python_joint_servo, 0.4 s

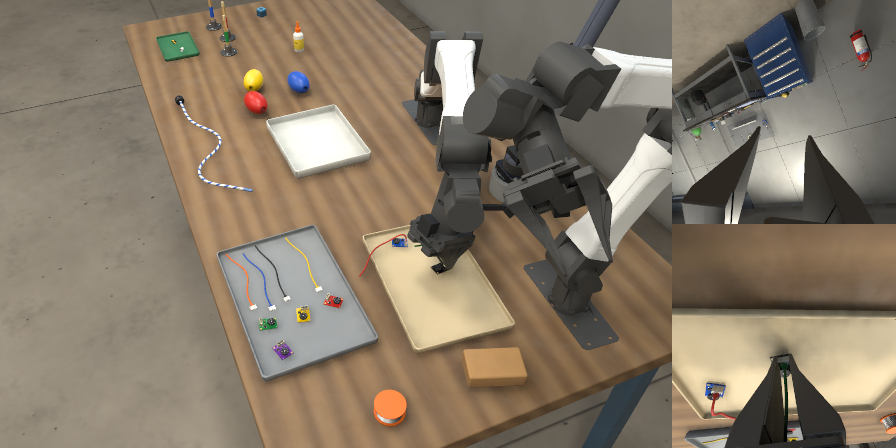R joints 70 52 52 68 101 56, 228 163 20, 23 7 -97, -23 97 2, 12. L joints 0 -26 101 78 159 26, 221 451 307, 17 93 -32, -77 33 54, 50. Camera 643 844 834, -21 -70 -68, -95 30 -2
right.servo_j([1.218, 0.906, 0.901, 1.184, 1.765, 0.978])
right.gripper.move(0.012)
left.servo_j([0.000, -0.455, 1.769, 1.354, 2.768, 0.459])
left.gripper.move(0.050)

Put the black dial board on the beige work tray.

right.gripper.move(0.034)
